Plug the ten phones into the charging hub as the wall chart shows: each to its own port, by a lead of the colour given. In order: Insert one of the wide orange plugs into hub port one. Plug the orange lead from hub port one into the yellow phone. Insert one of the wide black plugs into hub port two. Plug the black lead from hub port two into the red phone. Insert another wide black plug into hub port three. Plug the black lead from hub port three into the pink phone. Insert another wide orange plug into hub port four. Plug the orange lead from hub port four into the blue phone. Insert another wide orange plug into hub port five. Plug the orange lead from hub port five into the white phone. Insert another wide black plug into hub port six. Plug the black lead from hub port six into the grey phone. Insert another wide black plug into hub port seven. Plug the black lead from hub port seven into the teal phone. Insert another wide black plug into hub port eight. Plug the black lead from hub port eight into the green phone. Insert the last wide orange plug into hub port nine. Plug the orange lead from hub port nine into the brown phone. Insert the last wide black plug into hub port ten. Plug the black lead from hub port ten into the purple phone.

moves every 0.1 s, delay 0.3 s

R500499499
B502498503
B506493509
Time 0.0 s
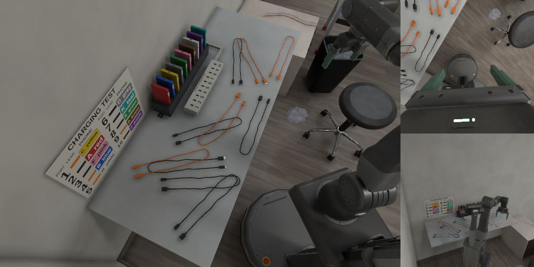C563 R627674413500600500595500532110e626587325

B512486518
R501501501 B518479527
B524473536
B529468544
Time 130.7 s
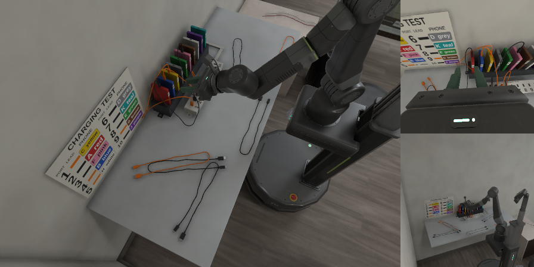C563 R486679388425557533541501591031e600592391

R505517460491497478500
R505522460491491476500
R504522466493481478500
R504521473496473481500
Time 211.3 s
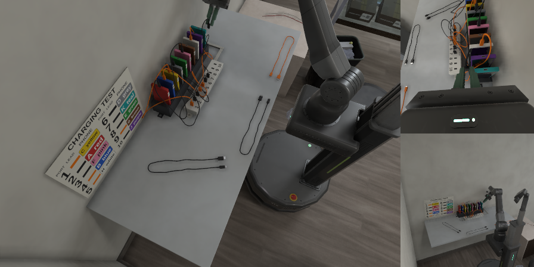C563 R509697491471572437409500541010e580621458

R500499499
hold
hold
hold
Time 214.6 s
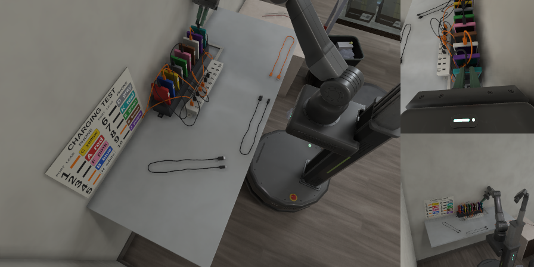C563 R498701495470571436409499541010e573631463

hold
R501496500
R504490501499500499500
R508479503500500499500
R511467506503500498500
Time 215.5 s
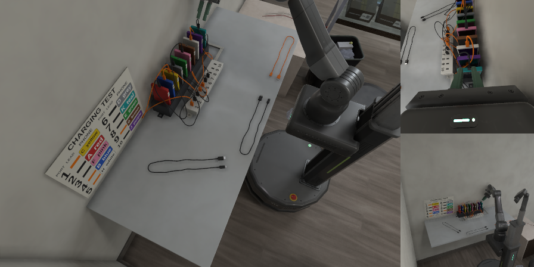C563 R501692498471572437409500541019e575628462

R545498459519508490512
R545500457519509489500
R545500457519510488500
R545500457518510487500
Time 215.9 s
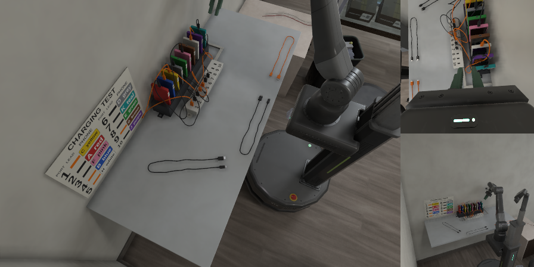C563 R516683488476587456412500547019e588606444

R544499458515509488500
R541499461512508490500
R534500468509506493500
R523500478505504495500
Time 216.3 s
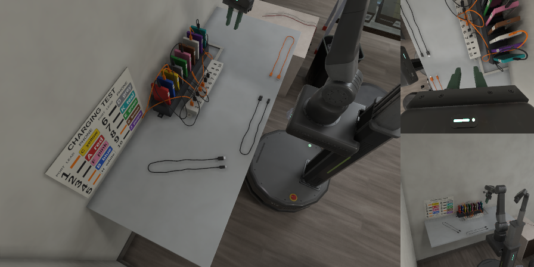C563 R536683469488598485420500560031e607591420

R513500488502502497500
R505500496
hold
hold
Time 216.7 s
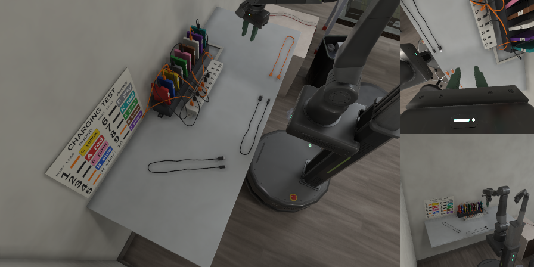C563 R550683455498600499426499567031e621586409

hold
hold
B500501500
B503508500
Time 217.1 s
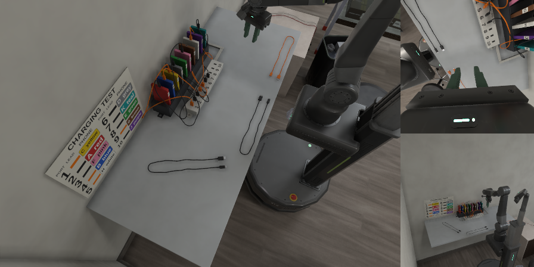C563 R551683454500600500426500568031e622586408

B508518500
B511522500
B508516500
hold
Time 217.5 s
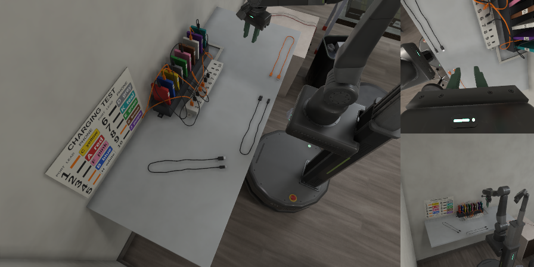C563 R550683453499600499426500568031e621586407

hold
hold
hold
hold
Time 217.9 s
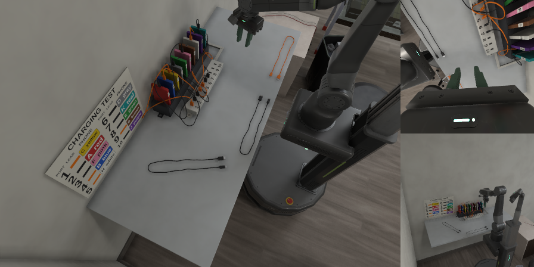C563 R544683448500600500426500568031e615586402

hold
hold
R498504490500502500500
R495509477500505500500
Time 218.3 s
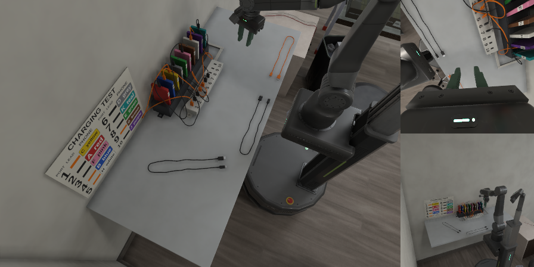C563 R545683448500600500426500568031e616586403

R491515461500511500500
R488521449500517500500
R487524443500521500500
R486524441499523500500
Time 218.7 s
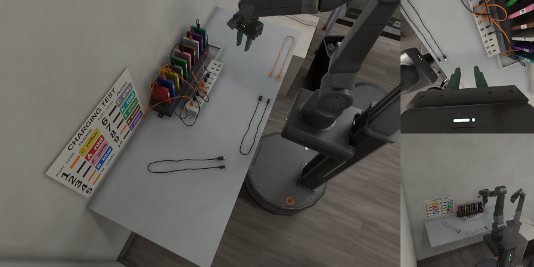C563 R543686442500600500430500572031e615586402

R486524441499524501500
R486525441500524500500
R486524441501522494500
R486524441502519487500
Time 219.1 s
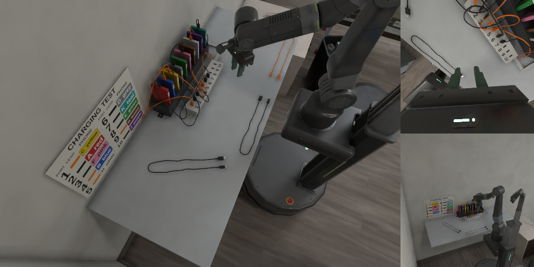C563 R536696417500600500457500590031e612586398

R485525441503513480500
R486525441503507474500
R486525442503503471500
R486525442503501470500
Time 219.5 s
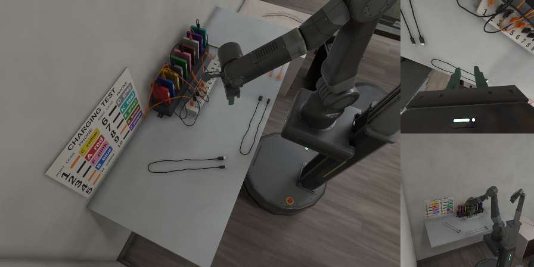C563 R529707391514599502486499599031e597590390

R486525441502500472500
R487525443501500476500
R492527454501500483500
R497528466500500490500
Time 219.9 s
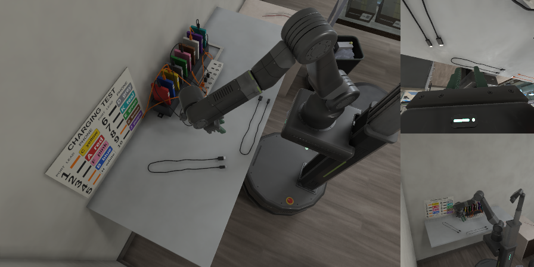C563 R522718365554584506491499600031e567608374

R502524482499500495500
R505519495
R504513501
R503508501
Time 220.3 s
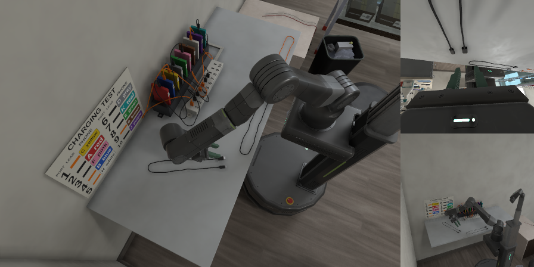C563 R519730346571570508490500599031e550631359

hold
hold
hold
hold
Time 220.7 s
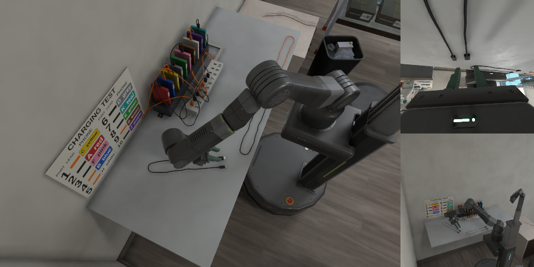C563 R520735346572569507490500600031e548635358

hold
R502499502
hold
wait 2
R502503501501500497493
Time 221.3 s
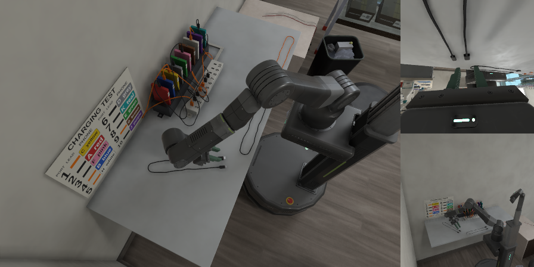C563 R520735346572569507490500600031e548635358

R503508502501500494500
R503512502501500491500
R505513502501500490500
R506513501501500494500
R506511501
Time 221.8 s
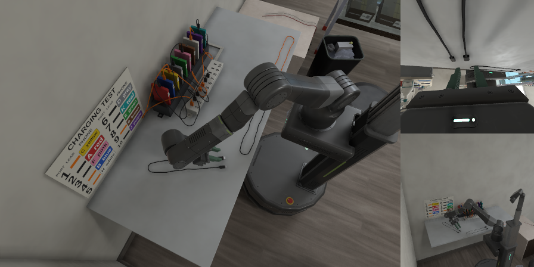C563 R521737347575566507490500600031e546638357

R505507501
R503504501
R502502501
hold
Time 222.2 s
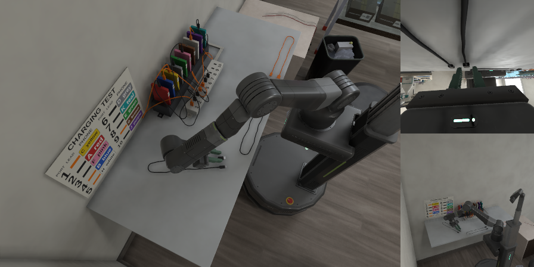C563 R522743347581558508490500600024e543645356

hold
R501499500500500500475
hold
hold
hold
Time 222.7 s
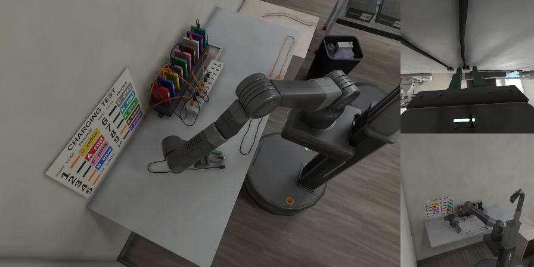C563 R523744347581558508490500600024e542646356

hold
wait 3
R500492500
R498483501500499501500
R497471506499495504500
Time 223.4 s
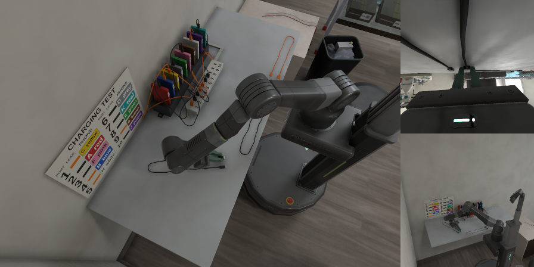C563 R523744347581558508490500600014e542646356

R497461515498490508500
R502461533497483513500
R507466550495476518500
R509468558492471521500
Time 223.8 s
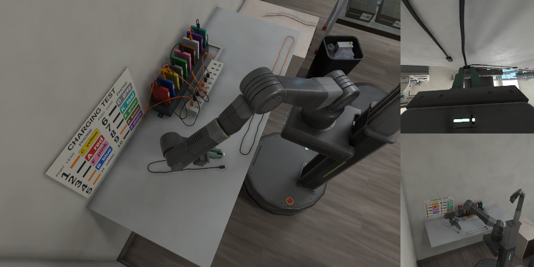C563 R521735349578562512485500599014e545641357

R509469560489469522500
R509472560485468521500
R509477561482468520500
R509483560480472519500
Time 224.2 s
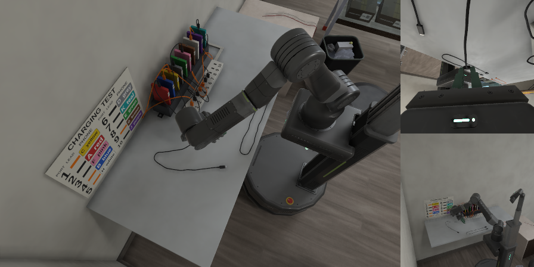C563 R524720370550582528450501587014e562616365

R509490558479476516500
R508496555480481514500
R508501552481487512500
R508507552480493510500
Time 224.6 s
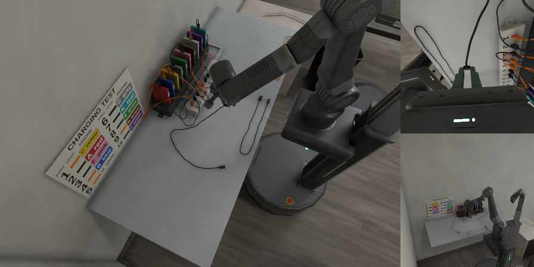C563 R528711397512598515417501556014e588594385

R508511555479497509500
R508515559479499509500
R508517559479500510500
R502521554480500509500
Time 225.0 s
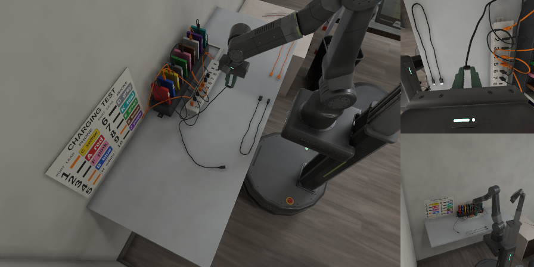C563 R532713420493599485409500541014e597590400

R495524546483500508500
R486525531488500506500
R479522516492500504500
R477515509
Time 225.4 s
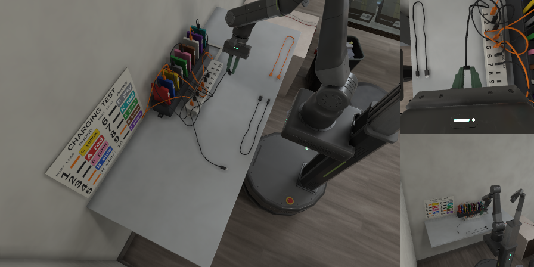C563 R534722445480587455409500541014e588597423

R480507508
R486502505
R491501503
hold
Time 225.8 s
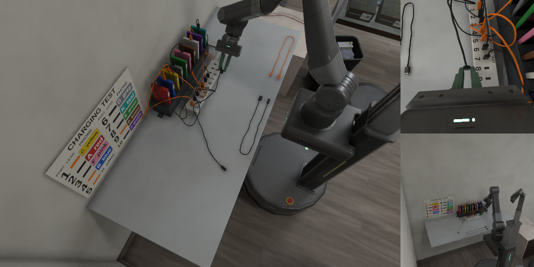C563 R525730453476581447409500541014e578609438

R499500500
hold
R501499499499500500500
R501499499
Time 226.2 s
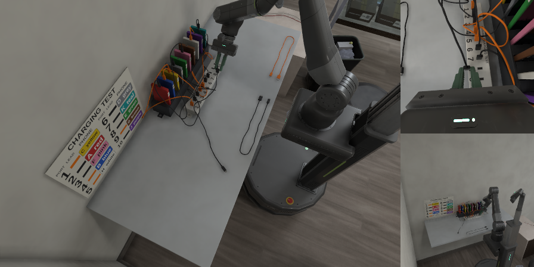C563 R521731454476581447409500541014e575611439

hold
hold
hold
hold
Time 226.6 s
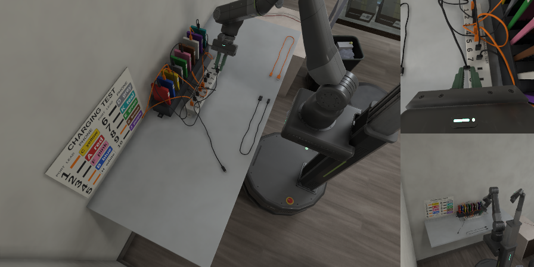C563 R521731454476581446409500541014e575611440

R500500498
hold
hold
hold
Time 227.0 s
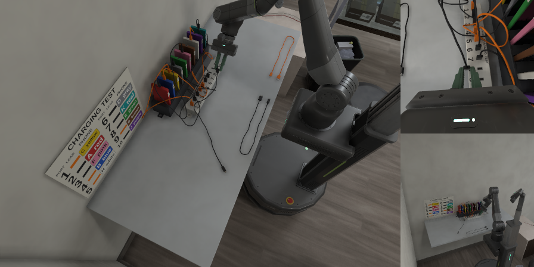C563 R521731454476581446409500541014e575611440

hold
hold
hold
hold
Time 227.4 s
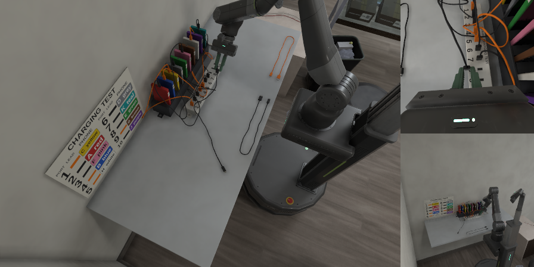C563 R521731454476581446409500541014e575611439

hold
R495501502
R489502505
R486502506
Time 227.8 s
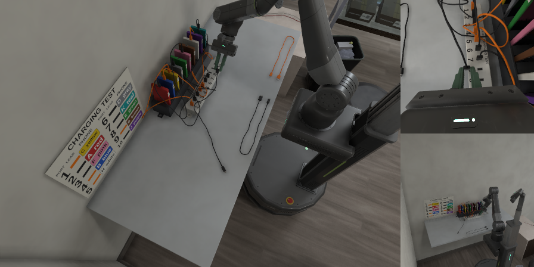C563 R521731454476581446409500541014e575611439

R487500505
R490500504501500501500
R493500503
R496501501
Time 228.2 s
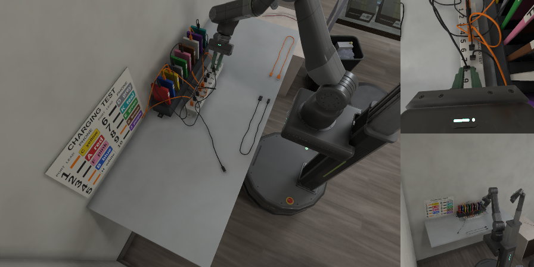C563 R516732456476581446409500541014e572614441

R498502500
R500503499
R501504499
R501506499
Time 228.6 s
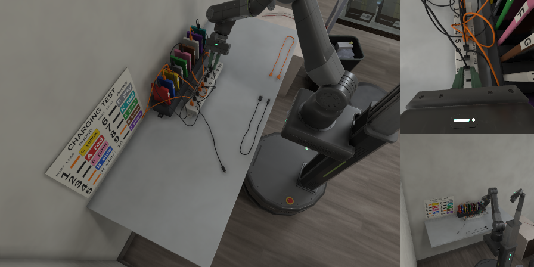C563 R513732458475581447409499541014e570615441

R501508499
R501509499
R501510499
hold
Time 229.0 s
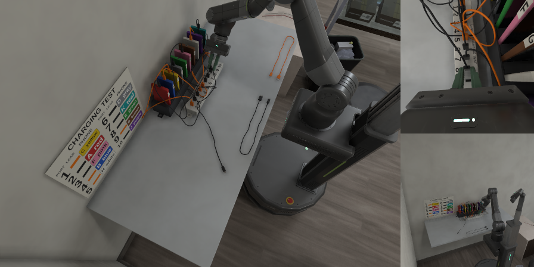C563 R513734458475581447409499541014e570616442

hold
R501502499
R501498499
hold
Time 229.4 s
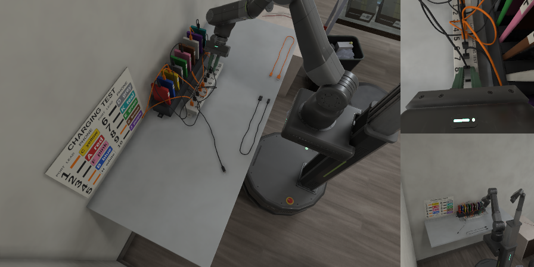C563 R513736458475580446409499541014e569618443

hold
R501498499500500500510
R501498499499500500509
hold
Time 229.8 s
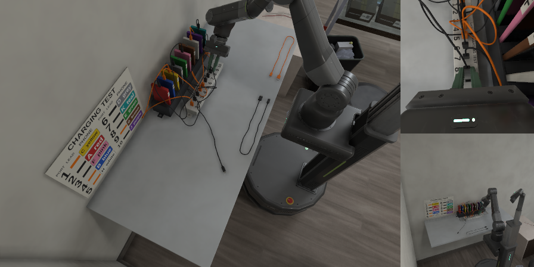C563 R513736458475581447409499541014e569617442

hold
R502495502
R503488505
R505477511504500498500
R508465516511500495500
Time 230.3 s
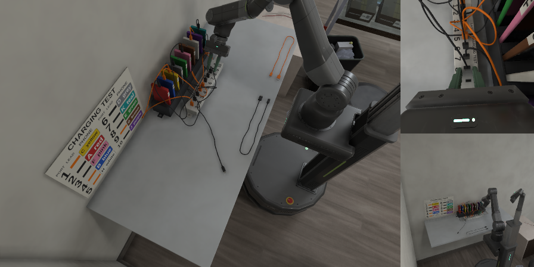C563 R513735458475581446409500541024e569617443

R513460512521500491500
R519461500531500486500
R525468481533501486500
R530479460527504488500
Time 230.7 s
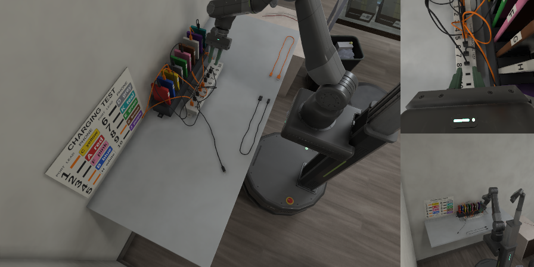C563 R515726463478585453409500541023e574611439

R534488448517511491508
R534491446508520496500
R529493455502522499500
R521495469500515500500
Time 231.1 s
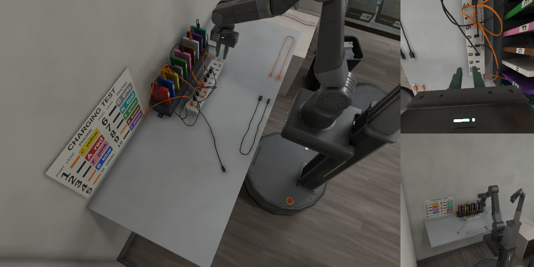C563 R526712455497600493410500544023e586596416

R512497483499507500500
R505499493
hold
hold
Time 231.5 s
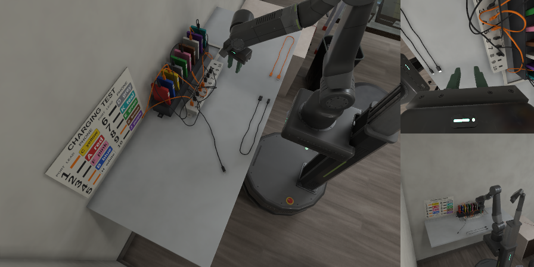C563 R537709436499600501425499566031e600589404

hold
hold
B500501500
B500510500
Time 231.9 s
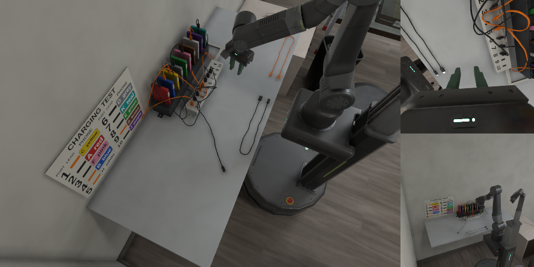C563 R538709434499600500426499568031e601589403

B499523500
B499532500
B499529500
B500516500
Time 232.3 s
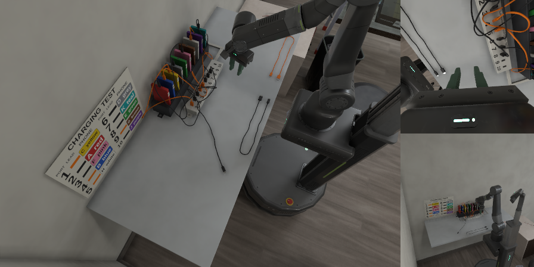C563 R538709432499600500426500568031e600589402

R502499503500501500500
hold
hold
hold
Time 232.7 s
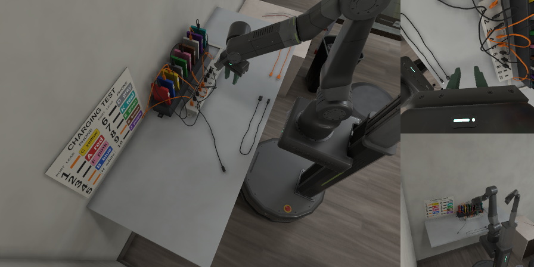C563 R533709421500600501426499568031e596589391

hold
hold
R501500500
hold
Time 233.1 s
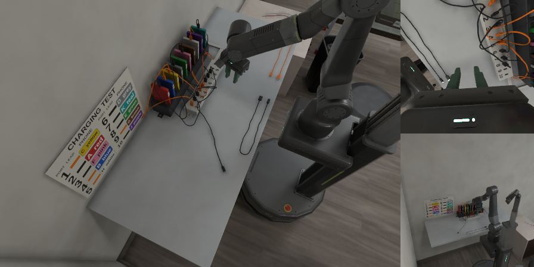C563 R533709423500600501427499568031e596589392

hold
R499500490500501500500
R497499478499503499500
R494499461499507499500
R491500447500511500500
R490500440500514501500
R490501439500516500500
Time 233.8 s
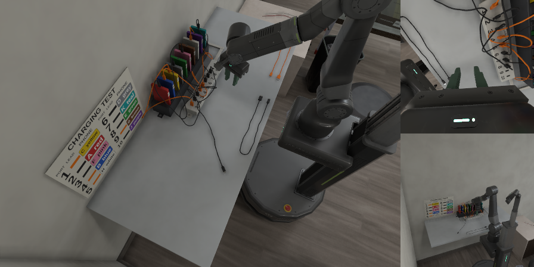C563 R533709418500600500428500570031e596589390

R490505439501518497500
R490508439504519492500
R490512441508518482500
R490515443510517473500
